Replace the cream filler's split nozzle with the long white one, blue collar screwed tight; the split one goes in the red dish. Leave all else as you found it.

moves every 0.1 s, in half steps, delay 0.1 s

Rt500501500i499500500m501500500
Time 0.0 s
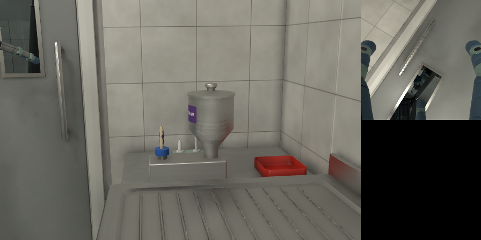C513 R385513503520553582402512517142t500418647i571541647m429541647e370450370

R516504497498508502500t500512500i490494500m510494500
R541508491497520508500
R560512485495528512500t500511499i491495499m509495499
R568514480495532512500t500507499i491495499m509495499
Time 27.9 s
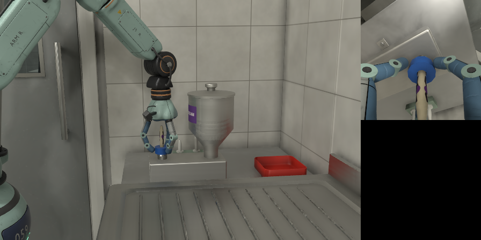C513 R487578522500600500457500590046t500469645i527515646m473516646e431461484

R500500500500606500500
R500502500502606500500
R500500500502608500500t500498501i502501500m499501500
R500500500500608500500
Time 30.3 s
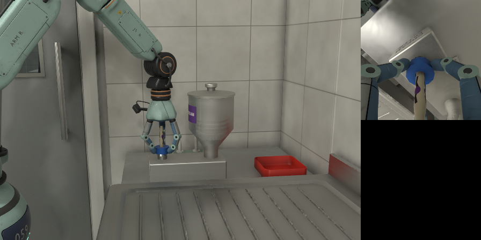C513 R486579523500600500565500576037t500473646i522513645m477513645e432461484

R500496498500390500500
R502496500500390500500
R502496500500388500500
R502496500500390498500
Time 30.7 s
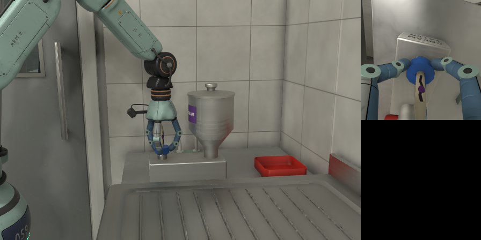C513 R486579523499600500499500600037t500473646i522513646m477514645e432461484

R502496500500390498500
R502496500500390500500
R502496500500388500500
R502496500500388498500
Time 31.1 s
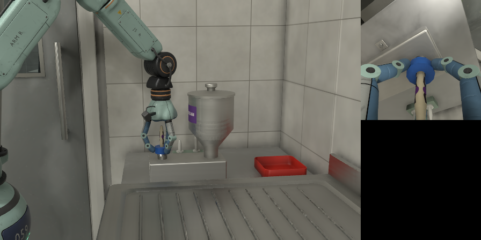C513 R486578523499600500419500559037t500473645i523513646m478514645e432461484

R502496500500398498500
R500498500500436500500i479488489m519488490
R500500500
hold
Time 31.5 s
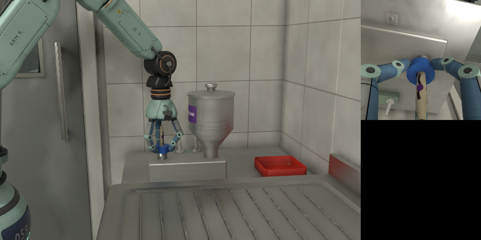C513 R486578523500600500403500524037t500473645i523513646m478514645e431460483

hold
R500488500
R500474500500504500500
R500462500500512500500
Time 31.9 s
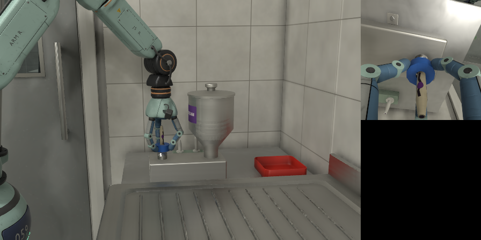C513 R486574523500600500403500526037t500473645i523513646m477514645e430459483

R500456500500518500500
R500444500500524500500
R500430500500532500500
R500426502500536500500t500515494i478489489
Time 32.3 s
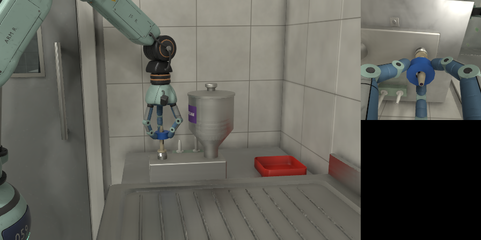C513 R486563523500600500409500542037t500473645i523513646m477514645e425455480

R497432510500536500500
R491460535500538500500
R485494561500538502500
R482532573500538502500
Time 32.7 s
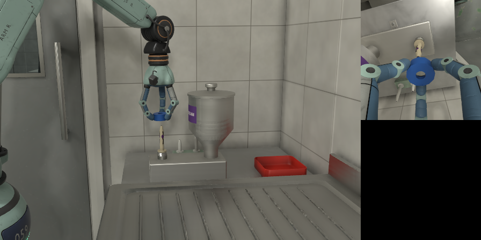C513 R484554530500600500425500566037t500473645i522513646m477514645e423454481

R482562571500538500500
R482580565500538500500
R483588561500538500500
R485592559502538500500
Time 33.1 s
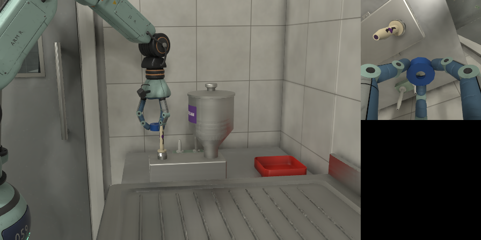C513 R480570544500600499447501585037t500473645i522513646m477514645e428462492

R485590557502536500500
R486582551502532500500
R488572541500528498500
R492558525500522498500
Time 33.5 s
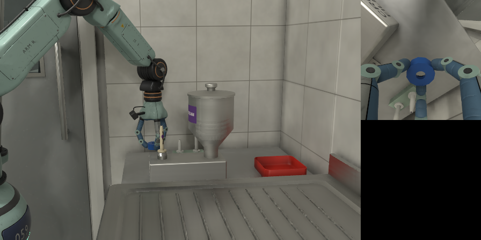C513 R477588555500600499469501595037t500473645i522513646m477514645e433472503

R497544512502516500500
R500538504502514500500
R500536500500512500500
R500524500
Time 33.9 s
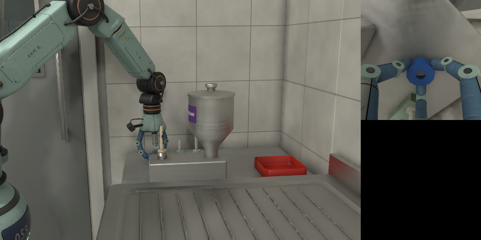C513 R477597557500600499480500598037t500473645i522513646m477514645e436477507

hold
hold
Rt500511496i483491492m515491493
Rt500504499i494497498m505497498
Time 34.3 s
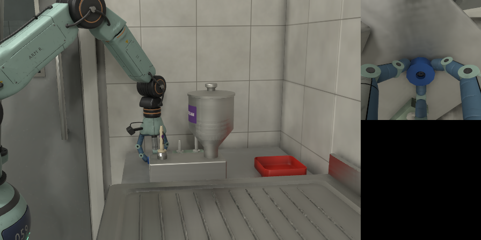C513 R477598557500600500480500598037t500473646i522513646m477514645e436477507

Rt500499500i501500500m499501500
Rt500497500i503502500m498502500
Rt500495500i504502500m496502500
Ri503502500
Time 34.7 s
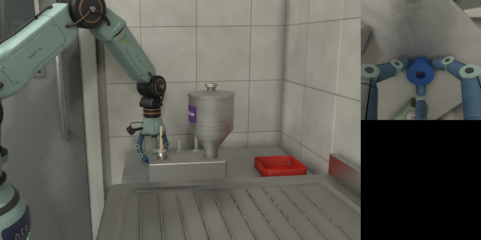C513 R477598557500600500480500598044t500470646i525515646m475515645e436477507

Rt500498500i503502500
R500496500t500498500i503502500m498501500
R500468498m498501501
R502438498502498498500i502501501m498501501
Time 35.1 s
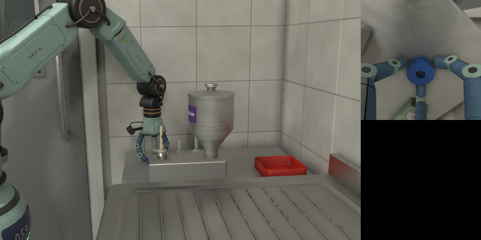C513 R477596556500600500480500598050t500467646i529517646m472517646e435476506

R507420493508496499500t500499501
R513414485512492499500t500505501i497498501m503498501
R520414474518488496500t500509500m504498500
R527414464525486492500t500505500i495497500m504497500
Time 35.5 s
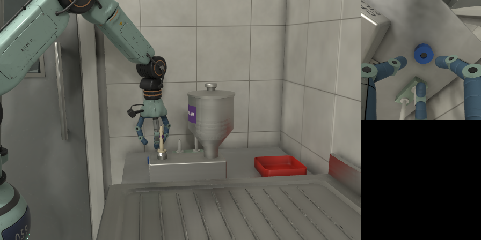C513 R480575553502599512473490596044t500472647i527516647m473516647e430465496

R524416450527484490500t500505500i495497500m505497500
R517422439525482488500i495497500m504497500
R512430431523482484500t500503499i496498499m503498499
R507438424522484480500t500509497i490494496m510494496
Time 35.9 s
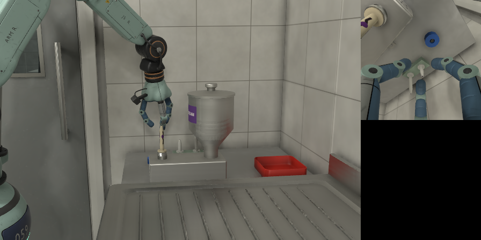C513 R484561542509595529461476589036t500475647i522513647m477513647e421453479

R503450418518486477500t500501500i499499500m501500500
R501466416514486475500t500498501
R500494426508486479500i504502502
R501518446501488486500
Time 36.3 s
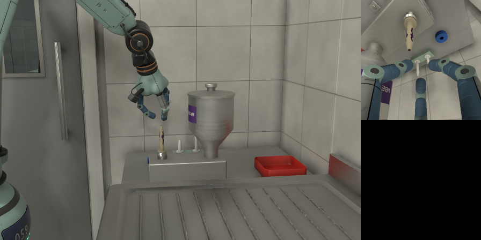C513 R485553525521589541448474582032t500476646i520512647m479512646e410447466

R503518470499492492500
hold
R500500500498500500500
hold
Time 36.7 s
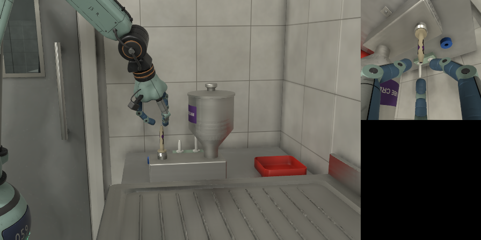C513 R485555521522588541445476580034t500475647i521512647m478513646e410446465

R500500500
R500504500
R502520502
R501536506
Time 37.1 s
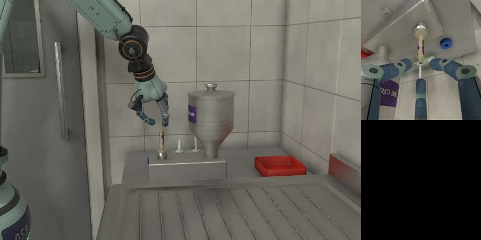C513 R485557521522588541445477580034t500475647i521512647m478513646e411447466

R503542506
R502538504t500501500i499500500
R500536502t500504499i495497498m504497498
R500532500t500503500i498499500m503498500
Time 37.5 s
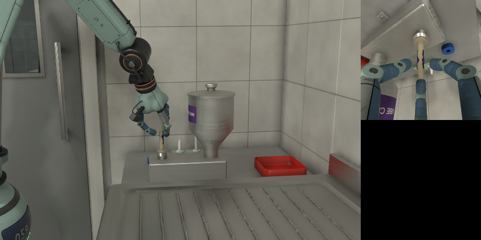C513 R486566522522588541445477580032t500476646i520512646m479512646e416449469

R502520500t500503499i496498499m504498499
Rt500500501i501500501m500500501
Rm500500501
Rt500504501i497498501m503498501
Rt500505500i496498500
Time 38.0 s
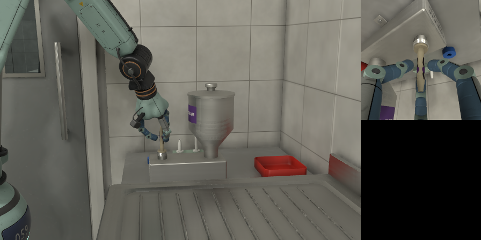C513 R486568522522588541445477580028t500478647i519511647m481511647e418450469

Rt500506500i495498500m505497500
Rt500506500i495497500m505497500
Rt500506500i495497500m505497500
Rt500506500i495497500m505497500
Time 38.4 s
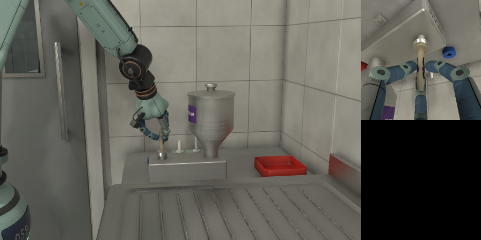C513 R486568522522588541445477580015t500485647i513508647m486508647e418450469

Rt500502499i498499499m502499499
Rt500504498i494496497m505497497
Rt500507495i490494493m509495494
Rt500509495i488493493m511494494
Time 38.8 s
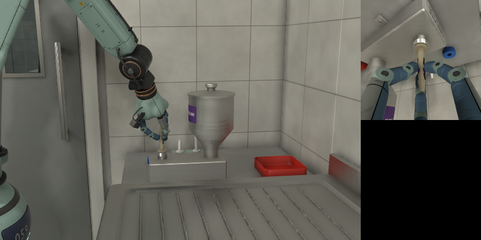C513 R486568522522588541445477580010t500488647i512507647m489506647e418450469

Ri489493493m510495494
Rm509495495
hold
Ri490493494m509496495
hold
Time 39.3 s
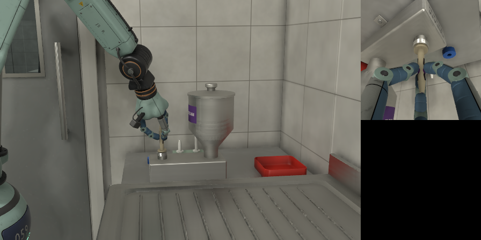C513 R486568522522588541445477580009t500488646i511507646m490506646e418450469

R500498500
R500484500
R502468498
R509458485500504500500
